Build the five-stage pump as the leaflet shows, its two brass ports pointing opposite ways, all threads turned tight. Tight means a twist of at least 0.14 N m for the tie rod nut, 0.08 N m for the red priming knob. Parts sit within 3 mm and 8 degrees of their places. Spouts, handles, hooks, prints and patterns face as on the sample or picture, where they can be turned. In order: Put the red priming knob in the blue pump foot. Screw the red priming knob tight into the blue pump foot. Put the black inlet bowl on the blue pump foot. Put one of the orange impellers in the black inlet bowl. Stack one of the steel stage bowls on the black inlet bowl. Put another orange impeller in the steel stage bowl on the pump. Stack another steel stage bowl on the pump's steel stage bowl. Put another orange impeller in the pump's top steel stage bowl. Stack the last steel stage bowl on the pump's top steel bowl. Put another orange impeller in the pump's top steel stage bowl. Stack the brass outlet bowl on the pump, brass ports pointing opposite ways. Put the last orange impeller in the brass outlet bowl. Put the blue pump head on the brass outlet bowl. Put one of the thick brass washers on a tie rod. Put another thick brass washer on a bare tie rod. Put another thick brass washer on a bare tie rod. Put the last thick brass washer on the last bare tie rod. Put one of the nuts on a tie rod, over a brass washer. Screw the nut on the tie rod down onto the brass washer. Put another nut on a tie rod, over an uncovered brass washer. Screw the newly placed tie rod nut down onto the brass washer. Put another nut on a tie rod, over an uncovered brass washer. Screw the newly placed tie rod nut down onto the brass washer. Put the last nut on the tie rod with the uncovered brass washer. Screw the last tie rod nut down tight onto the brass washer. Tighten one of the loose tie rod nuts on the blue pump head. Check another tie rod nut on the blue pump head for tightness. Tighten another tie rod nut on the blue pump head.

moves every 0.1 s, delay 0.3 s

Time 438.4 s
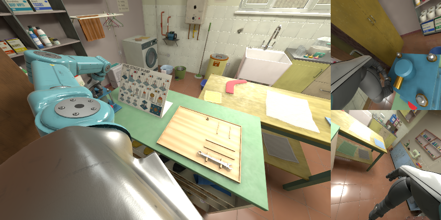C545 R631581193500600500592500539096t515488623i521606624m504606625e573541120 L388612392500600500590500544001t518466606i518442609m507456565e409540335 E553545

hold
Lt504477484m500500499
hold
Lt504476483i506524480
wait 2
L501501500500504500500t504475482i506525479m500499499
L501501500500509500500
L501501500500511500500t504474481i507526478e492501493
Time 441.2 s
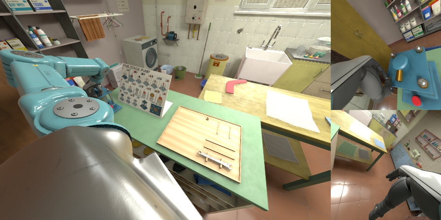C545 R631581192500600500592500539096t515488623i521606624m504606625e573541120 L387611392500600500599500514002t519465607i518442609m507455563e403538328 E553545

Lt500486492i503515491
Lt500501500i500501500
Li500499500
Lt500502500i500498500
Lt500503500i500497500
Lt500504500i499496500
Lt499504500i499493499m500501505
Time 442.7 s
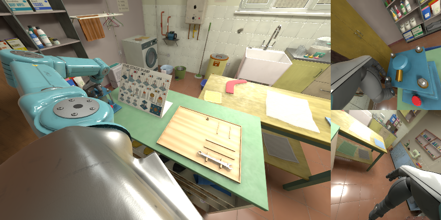C545 R631581192500600500592500539096t515488623i521606624m504606625e573541120 L387611392500600500599500513010t518471607i518435608m506457573e403537328 E553545

L499467507502500500500
L497467516504499501500
L493482533507499501500
L491500548510498502500
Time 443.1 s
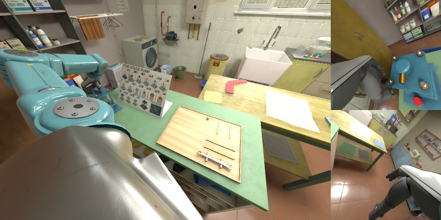C545 R631581192500600500592500539096t515488623i521606624m504606625e573541120 L387605393500600500599500513010t518471607i518435608m506457574e402536326 E553545

L490508554512498502500
L490510551512498502500
L493513535509499502500
L496515519505499502500
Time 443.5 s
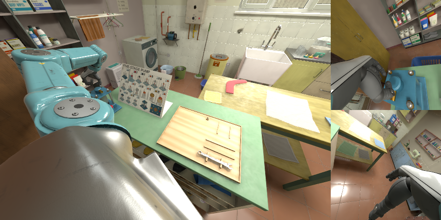C545 R631581192500600500592500539096t515488623i521606624m504606625e573541120 L384599408498599512599500515010t518471607i518435608m506457574e407538332 E553545

L498510508
L499504503
hold
hold
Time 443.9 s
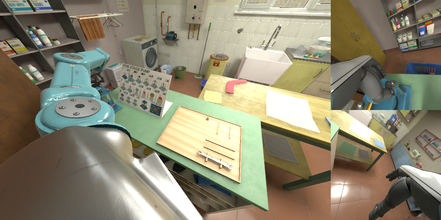C545 R631581192500600500592500539096t515488623i521606624m504606625e573541120 L382604421496598521599500517010t518471607i518435608m506457574e420544343 E553545

hold
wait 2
L501508500501500500500
L501516500
L501518500500501500500
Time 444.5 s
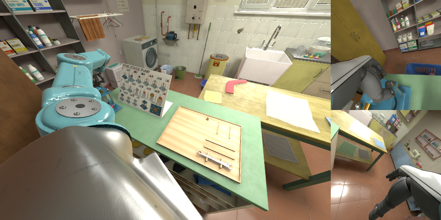C545 R631581192500600500592500539096t515488623i521606624m504606625e573541120 L381605422496598522599500517010t518471607i518435608m506457574e421545344 E553545

L501515501
L500508500
L500503500
hold
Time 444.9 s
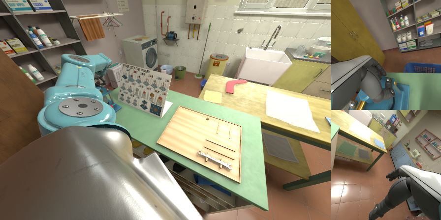C545 R631581192500600500592500539096t515488623i521606624m504606625e573541119 L382611422496597523599500516010t518471607i518435608m506457574e422546345 E553545

hold
hold
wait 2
Lt500495500i501505500
hold
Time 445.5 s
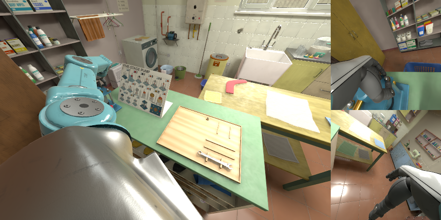C545 R631581192500600500592500539096t515488623i521606624m504606625e573541120 L382612422496597523599500516010t518471607i518435608m506457574e423547345 E553545

Li501506500
Li500506500
Li500501500
Lt500498498i501506497
Lt501486491i503516489m500500498
Lt503477483i505524481m501500497
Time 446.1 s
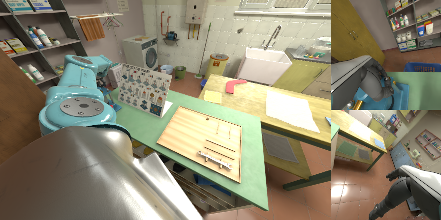C545 R631581192500600500592500539096t515488623i521606624m504606625e573541120 L382612422496597523599500516002t518466607i518441609m506457574e423547345 E553545

Lt504474481i506526478
Lt505473480i505527477m500500497
Lm500500497
Lt506473480m500500497
